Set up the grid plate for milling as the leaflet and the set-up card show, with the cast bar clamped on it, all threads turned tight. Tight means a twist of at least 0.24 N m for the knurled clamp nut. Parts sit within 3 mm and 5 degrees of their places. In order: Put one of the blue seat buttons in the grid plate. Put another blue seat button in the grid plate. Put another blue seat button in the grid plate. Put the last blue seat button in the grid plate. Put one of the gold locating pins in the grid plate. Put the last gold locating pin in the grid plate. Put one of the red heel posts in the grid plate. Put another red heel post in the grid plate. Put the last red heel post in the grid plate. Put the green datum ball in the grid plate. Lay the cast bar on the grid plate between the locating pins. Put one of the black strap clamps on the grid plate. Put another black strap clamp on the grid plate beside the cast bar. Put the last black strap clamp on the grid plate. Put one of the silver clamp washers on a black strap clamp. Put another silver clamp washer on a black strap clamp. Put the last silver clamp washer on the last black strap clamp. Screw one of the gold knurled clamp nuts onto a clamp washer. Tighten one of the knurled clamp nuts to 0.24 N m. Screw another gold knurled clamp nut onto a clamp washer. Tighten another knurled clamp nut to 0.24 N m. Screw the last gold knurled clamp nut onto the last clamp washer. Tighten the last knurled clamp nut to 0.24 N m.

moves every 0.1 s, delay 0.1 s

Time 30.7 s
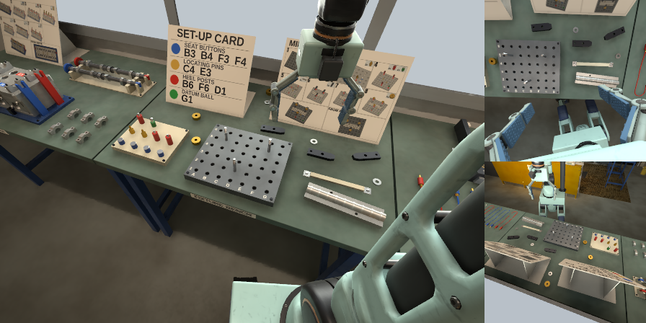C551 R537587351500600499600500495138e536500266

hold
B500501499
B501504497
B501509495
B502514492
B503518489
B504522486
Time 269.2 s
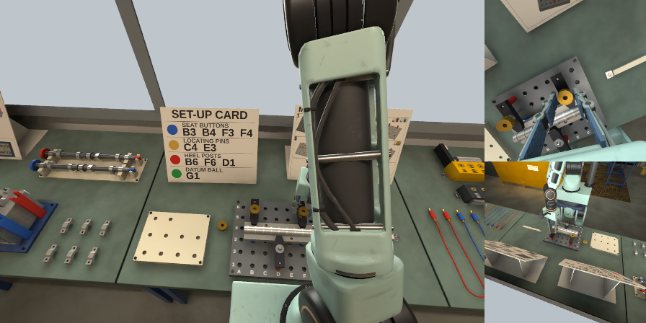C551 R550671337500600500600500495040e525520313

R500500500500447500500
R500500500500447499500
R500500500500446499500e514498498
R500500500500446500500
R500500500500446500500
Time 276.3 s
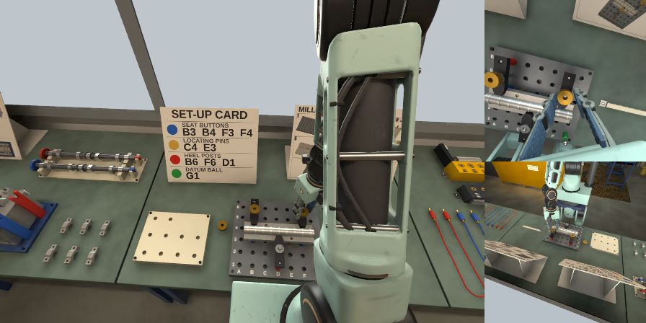C551 R550671337500600500579500561040e532518312

R500500501500446499500
R500500500500448500500
R500500500500447500500
R500500500500447500500
R500500500500448500500
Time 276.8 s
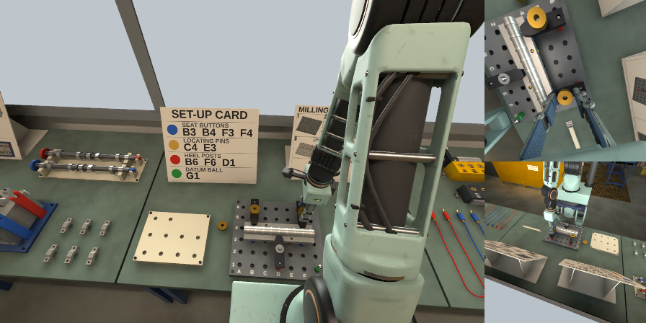C551 R550671338500600500490500600040e541517311

R500500500500455500500
R500500500500463500500e506500498
R500500500500479500500
hold
hold
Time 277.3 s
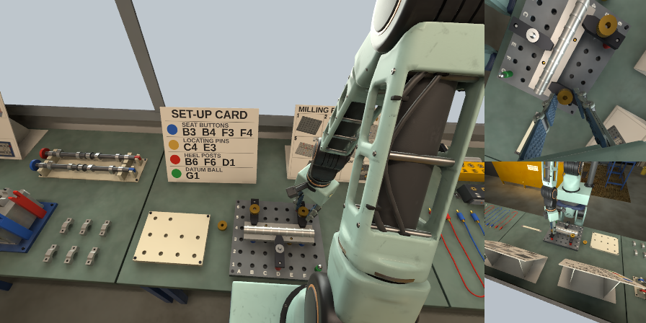C551 R550671338499600500433500574040e545517310

R500500500500500500488
hold
hold
hold
hold
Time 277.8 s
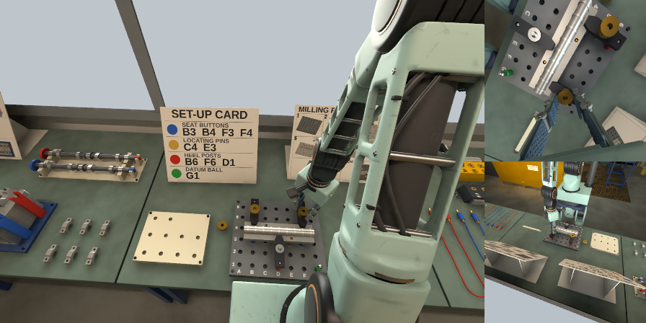C551 R550671338500600500432500574033e544517310

R500500500501501500492
R500500500501503500500
R500500500500515500500
R500500500500529500500
R500500500500542500500
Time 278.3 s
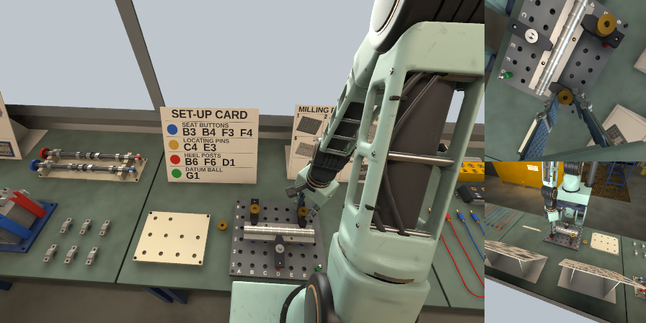C551 R550671337500600500445500583033e543517310

R500500500500550501500
R500500500500552501500
R500500500500553500500
R500500500500554500500
R500500500500553500500e481502504
